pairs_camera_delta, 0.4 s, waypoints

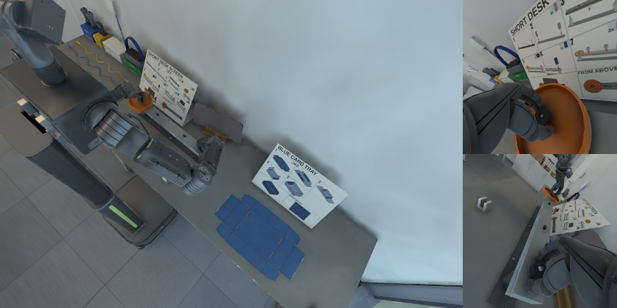R -162 -22 1266, -10 48 87, -61 -72 33, 34, tips 13 16 104, 20 62 105, 5 62 106, -8 34 55, -18 33 49. L -546 -328 1371, -10 48 87, 14 87 -47, 34, tips 13 -16 105, 20 -63 105, 5 -63 106, -8 -34 55, -18 -33 49. Base. Camera 1251, 12 -47 -87

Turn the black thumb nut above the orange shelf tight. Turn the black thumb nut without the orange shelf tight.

R: position x=+0 y=-4 z=+0 rotation rx=+3.7 ry=-13.7 rz=-23.1 grip=+1 thumb thumb_x=+0 thumb_y=+0 thumb_z=+0 middle middle_x=+0 middle_y=+0 middle_z=+0 ring ring_x=+0 ring_y=+0 ring_z=+0 little little_x=+0 little_y=+0 little_z=+2 | L: position x=+1 y=+1 z=+0 rotation rx=+3.0 ry=-13.4 rz=-22.9 grip=+1 thumb thumb_x=+0 thumb_y=+0 thumb_z=+0 index index_x=+0 index_y=+0 index_z=+0 middle middle_x=+0 middle_y=-1 middle_z=+0 ring ring_x=+0 ring_y=+0 ring_z=+0 little little_x=+1 little_y=+0 little_z=+1 | base forward=+0 left=+0 turn_left=+0.0
